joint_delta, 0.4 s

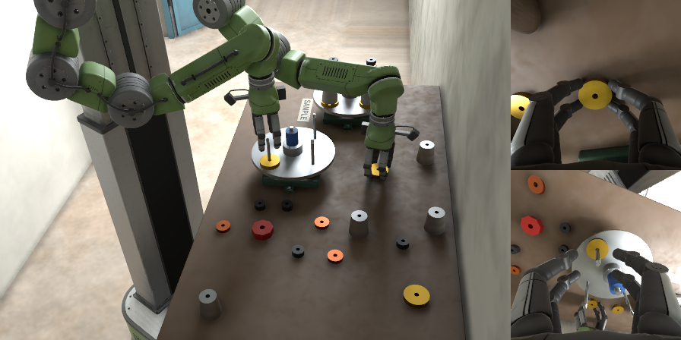R joints -54 -25 65 72 122 145 37, 296 97 150, 0 0 -100, -76 65 0, 50, tips 19 -33 146, 18 33 146, -18 33 146, -18 -33 146. L joints 13 -1 35 58 143 112 -121, 499 293 15, 0 0 -100, 31 -95 0, 35, tips 18 25 147, 18 -26 146, -18 -28 146, -18 25 147. Torso joints 835. Base. Camera 1071 -732 960, -55 55 -63, 75 65 -8

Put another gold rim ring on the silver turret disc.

R605404568535483521378501t500501500i500500500m500500500r500500500 L498481525516482532485481t500487496i500517495m500518495r500483495 B500500500
